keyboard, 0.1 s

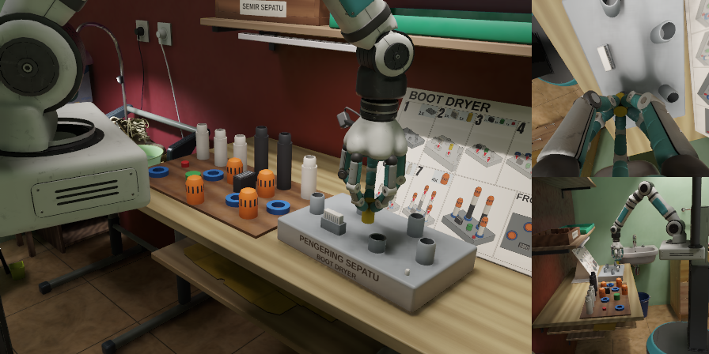R 182 351 777, -1 100 2, 86 2 -50, 17, tips 0 -15 146, 15 -5 147, 10 14 146, -10 14 146, -16 -5 147. Base. Camera 1254, 0 37 93, 100 -1 0

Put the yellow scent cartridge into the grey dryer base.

> d4 f4 s6 x15
